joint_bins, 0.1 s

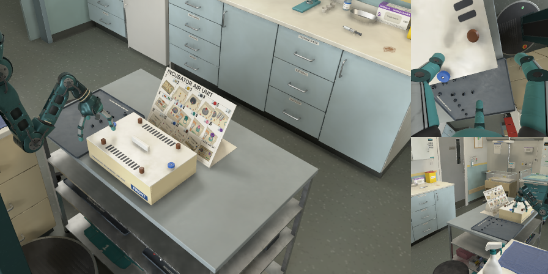R joints 1 3 133 -30 -104 -147, 390 -59 150, 3 0 -100, -64 77 -2, 143, tips 0 -80 152, 69 40 153, -69 40 153. Torso joints 779. Base. Camera -417 -1290 1308, 60 47 -65, 64 -76 4

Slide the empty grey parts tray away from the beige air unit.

118 125 127 126 132 131 255 128 128 128 128 128 128 128 128 128 128 128 128 128
